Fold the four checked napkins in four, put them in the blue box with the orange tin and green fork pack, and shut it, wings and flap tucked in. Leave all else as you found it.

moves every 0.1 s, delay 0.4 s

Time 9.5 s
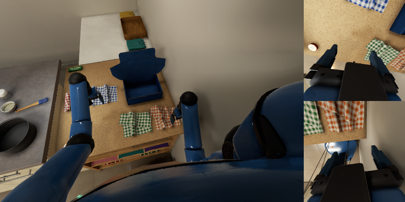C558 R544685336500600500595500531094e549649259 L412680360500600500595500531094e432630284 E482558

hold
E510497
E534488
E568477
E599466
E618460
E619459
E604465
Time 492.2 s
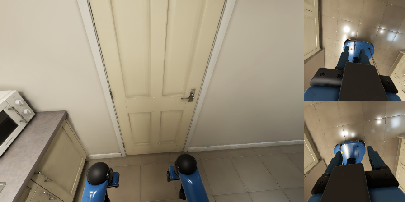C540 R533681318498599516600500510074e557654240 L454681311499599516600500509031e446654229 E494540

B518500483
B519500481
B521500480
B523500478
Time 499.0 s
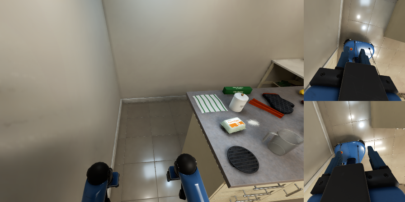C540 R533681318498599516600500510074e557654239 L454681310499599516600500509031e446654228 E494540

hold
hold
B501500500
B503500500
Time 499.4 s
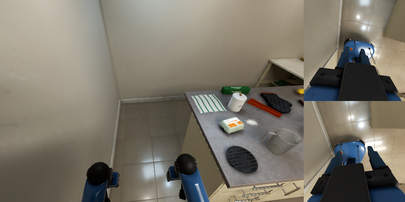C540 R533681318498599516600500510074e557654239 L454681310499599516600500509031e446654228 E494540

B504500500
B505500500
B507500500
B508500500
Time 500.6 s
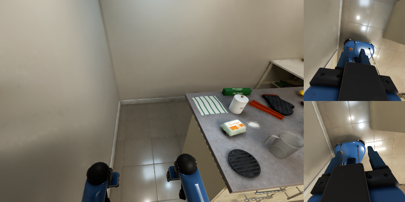C540 R533681318498599516600500510074e556654240 L454681311499599516600500509031e445654229 E494540

B519500500
B520500500
B521499500
B523499500
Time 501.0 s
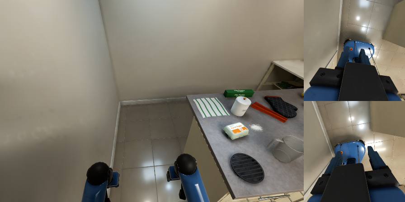C540 R533681318498599516600500510074e557654240 L454681311499599516600500509031e446654229 E494540

B524499501
B525499501
B526500500
B527500500
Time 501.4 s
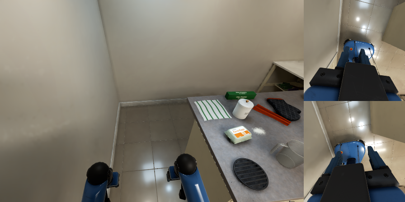C540 R533681318498599516600500510074e557654241 L454681311499599516600500509031e446654230 E494540

B528499500
B529499501
B530499501
B532499500
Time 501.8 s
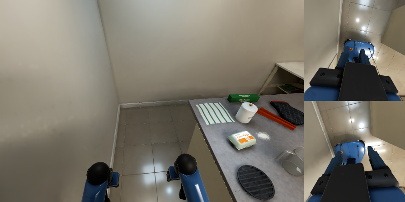C540 R533681318498599516600500510074e556654241 L454681311499599516600500509031e445654230 E494540

B533499500
B533499500
B533499501
B535499501
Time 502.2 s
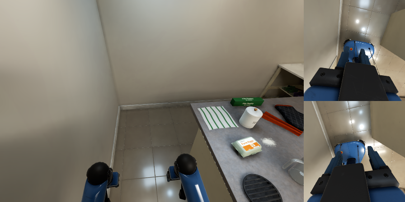C540 R533681318498599516600500510074e557654241 L454681311499599516600500509031e446654230 E494540

B536499500
B536499500
B537500501
B538499501
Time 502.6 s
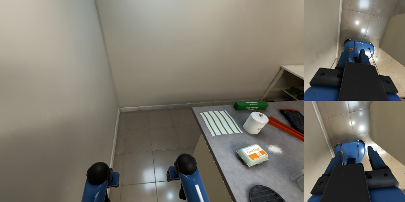C540 R533681318498599516600500510074e557654241 L454681310499599516600500509031e446654230 E494540

B539499500
B539499500
B540499501
B540499501
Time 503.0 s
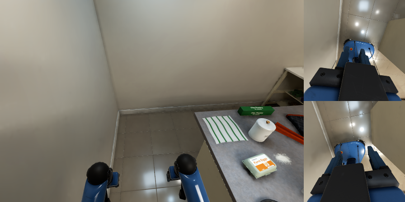C540 R533681318498599516600500510074e556654241 L454681311499599516600500509031e446654230 E494540

B541499500
B542499500
B542499501
B542499501
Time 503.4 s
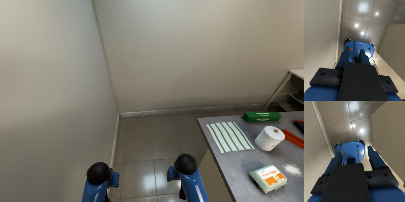C540 R533681318498599516600500510074e557654241 L454681311499599516600500509031e446654231 E494540

B543499500
B543499500
B543499501
B544499501
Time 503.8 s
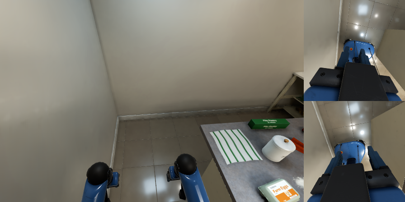C540 R533681318498599516600500510074e557654241 L454681310499599516600500509031e446654231 E494540

B544499500
B544498500
B545498501
B545499501
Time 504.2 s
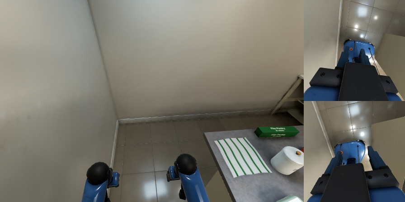C540 R533681318498599516600500510074e557654242 L454681311499599516600500509031e446654231 E494540

B544499501
B544499501
B545499500
B545499500
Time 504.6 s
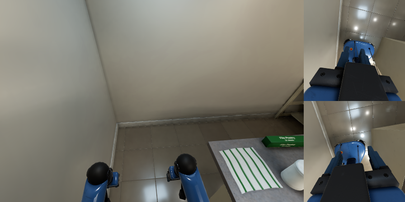C540 R533681318498599516600500510074e556654242 L454681311499599516600500509031e446654231 E494540

B545499501
B544499501
B544499500
B544499500
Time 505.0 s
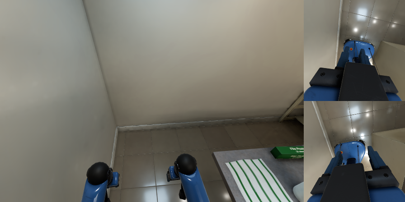C540 R533681318498599516600500510074e557654242 L454681311499599516600500509031e446654231 E494540

B544499501
B544499501
B544499501
B543499501
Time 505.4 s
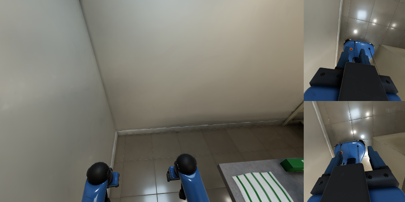C540 R533681318498599516600500510074e557654241 L454681311499599516600500509031e446654231 E494540

B543498500
B542498500
B542499501
B541499501
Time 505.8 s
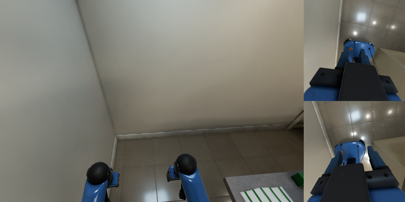C540 R533681318498599516600500510074e557654241 L454681311499599516600500509031e446654231 E494540

B541499500
B540499500
B540499501
B539499501
